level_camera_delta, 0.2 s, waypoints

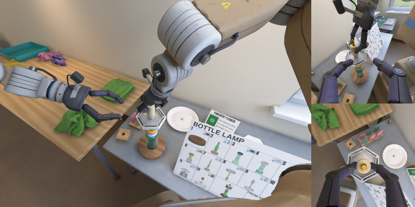R -18 342 316, -22 91 35, 85 0 53, 24, tips 0 -20 146, 0 21 146. L -123 296 272, 88 47 5, 6 1 -100, 48, tips 0 32 146, 0 -32 146. Base. Head -20 45. Camera 677, 0 71 71, 100 0 0

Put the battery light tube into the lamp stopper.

R500500500500500500485t500504499i500494499 L500500500500500500501t500500500i500500500 E501500
